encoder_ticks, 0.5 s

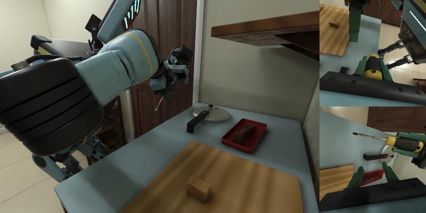R joints 133 38 -76 125 -90 67 -85, 448 -19 202, 29 55 -78, -3 82 57, 54. L joints 128 45 -75 109 134 -78 -52, 416 86 206, -33 -62 -71, -88 47 0, 33. Torso joints 306. Base. Camera 529 -571 349, -22 92 -33, 98 22 -3
3565,2476,1180,3465,1019,2814,1085,54,3503,2566,1190,3285,3574,1165,1456,33,306,0,0,2048

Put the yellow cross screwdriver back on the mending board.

3613,2431,1187,3524,978,2796,743,54,3502,2566,1190,3285,3574,1165,1457,0,306,0,0,2048
